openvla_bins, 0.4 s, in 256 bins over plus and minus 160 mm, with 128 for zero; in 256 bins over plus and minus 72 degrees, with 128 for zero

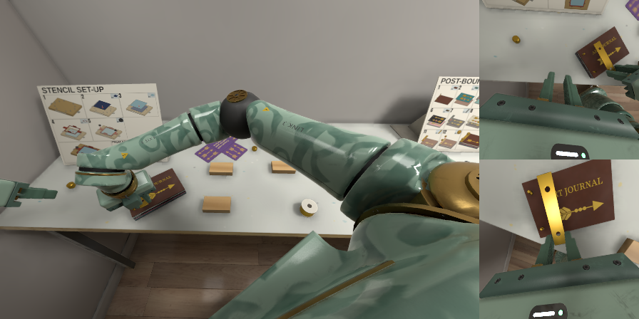R -290 125 511, -12 51 85, 83 -42 37, 22. L -478 83 422, 8 26 96, 98 13 -11, 19. Base. Head -34 47. Camera 536, 0 -68 -73

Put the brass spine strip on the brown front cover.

119 136 132 128 127 127 1 128 128 128 128 128 128 45 128 128 128 128 128
